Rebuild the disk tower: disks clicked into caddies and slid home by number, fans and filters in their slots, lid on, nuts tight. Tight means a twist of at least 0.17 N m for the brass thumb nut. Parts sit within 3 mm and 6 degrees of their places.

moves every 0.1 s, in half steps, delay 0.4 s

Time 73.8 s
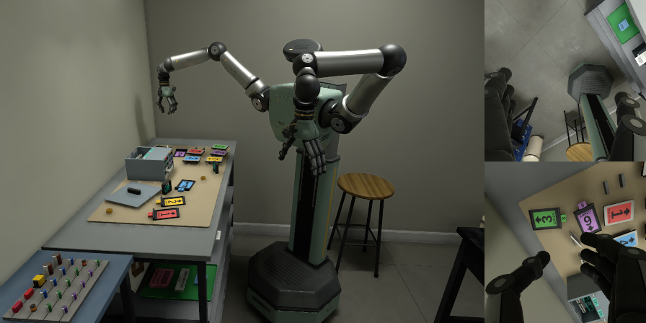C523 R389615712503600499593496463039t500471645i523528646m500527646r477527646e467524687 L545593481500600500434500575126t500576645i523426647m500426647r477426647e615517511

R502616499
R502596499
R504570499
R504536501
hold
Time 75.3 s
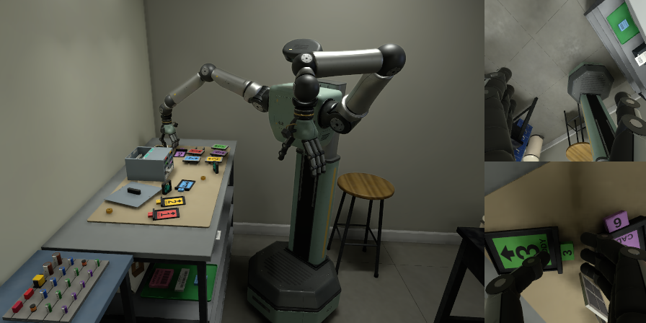C523 R389668713503600499593497463039t500471645i523528646m500527646r477527646e454552696 L545593481500600500434500575126t500576645i523426647m500426647r477426647e615517511

Rt500501500i500499500m500499500r500499500
Rt500505500i500496500m500495500r500495500
Rt500508500i500492500m500492500r500492500
Rt500511500i500489500m500489500r500489500
Rt500502500i500499500m500499500r500499500
Rt500505498i500499499m500498499r500498499
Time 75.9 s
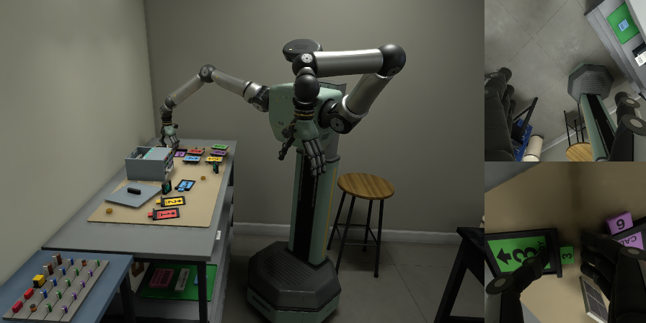C523 R389669712503600499593497463038t500471645i523527646m500527646r477527646e454554696 L545593481500600500434500575126t500576645i523426647m500426647r477426647e615517511

Rt500509497i500497499m500495498r500497499
Rt500512495i500494498m500493498r500494498
R503492501t500511497i500495499
R503470501500498500500i500496499m500491498r500496499
R504444499m500489497
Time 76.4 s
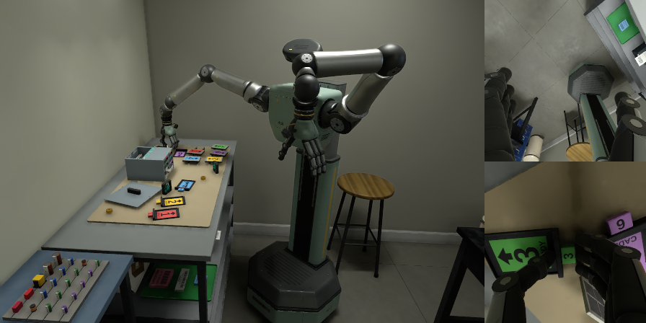C523 R389669712503600499593497463024t500479644i523521646m500521646r477520646e454554696 L545593481500600500434500575126t500576645i523426647m500426647r477426647e615517511

R504412499500494500500i500498500m500488497r500498500
R504390499500488500500m500487496
R508378493500486500500
R516382485500486500500i500499500m500486496r500499500
R532398461500484500500
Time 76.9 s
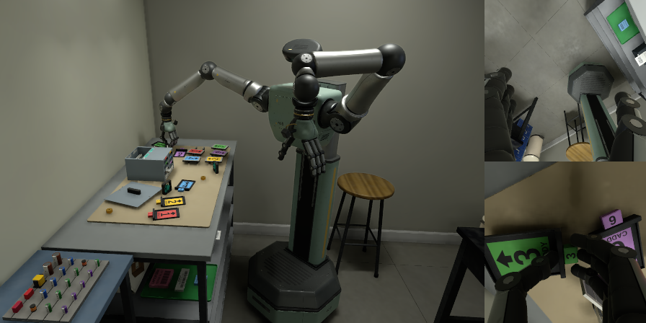C523 R389662713503600499593497464021t500483643i523515644m500523647r477513644e455550696 L545593481500600500434500575126t500576645i523426647m500426647r477426647e615517511

R551426434500482500500
R564460415500482500500
R571486405499484498500e545462509
R574498402499486498500e537488539
R572500402499486498500e531504551
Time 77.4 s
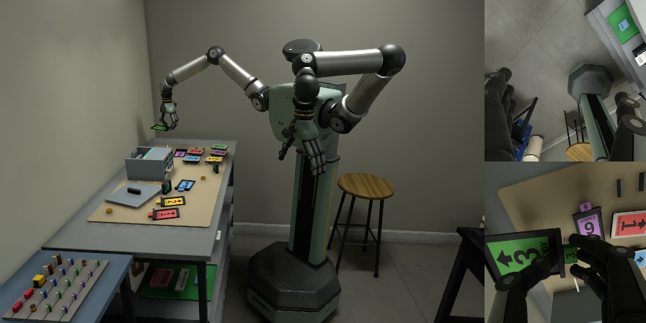C523 R394632706502600499597497478021t500483644i523513645m500522647r477512644e465529692 L545593481500600500434500575126t500576645i523426647m500426647r477426647e615517511

R572500402499486498500e519518553
R574498400500486500500e511516534
R574496400500486500500
R574498400499486498500
R573498398499486498500e485510498
